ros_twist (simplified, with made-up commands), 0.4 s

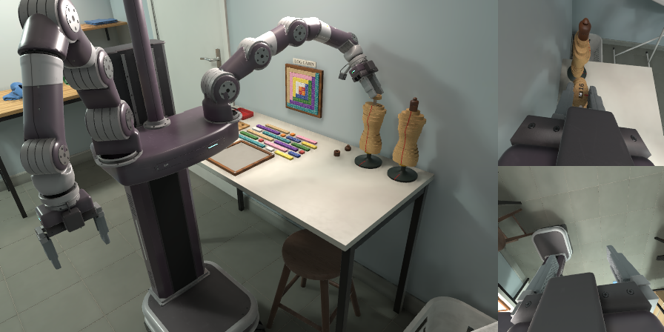R 307 -400 1006, 0 0 -100, 0 -100 0, 94. L 323 716 1057, 67 -6 -74, -11 -99 -1, 29. Base. Camera 1003 -499 1514, -67 56 -49, 67 74 -6

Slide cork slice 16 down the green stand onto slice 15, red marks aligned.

right_twist: {linear: {x: 0.000, y: 0.000, z: 0.000}, angular: {x: 0.00, y: 0.00, z: 0.00}}
right_gripper: {position: 0.094}
left_twist: {linear: {x: 0.001, y: 0.001, z: -0.051}, angular: {x: 0.00, y: 0.00, z: 0.00}}
left_gripper: {position: 0.019}
cmd_vel: {linear: {x: 0.000, y: 0.000}, angular: {z: 0.000}}
